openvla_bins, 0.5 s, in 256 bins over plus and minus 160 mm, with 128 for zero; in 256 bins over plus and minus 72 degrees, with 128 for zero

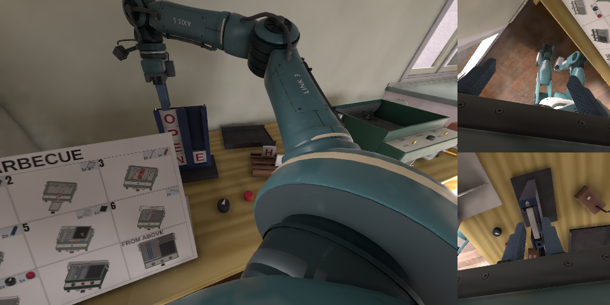R -191 -146 467, 1 81 59, -21 -57 79, 26. L -399 143 -55, -1 81 58, 64 -45 62, 110. Base. Head -50 36. Camera 1193, 0 -81 -59

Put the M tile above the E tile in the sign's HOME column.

133 119 118 128 128 128 59 128 128 128 128 128 128 255 128 128 128 128 128
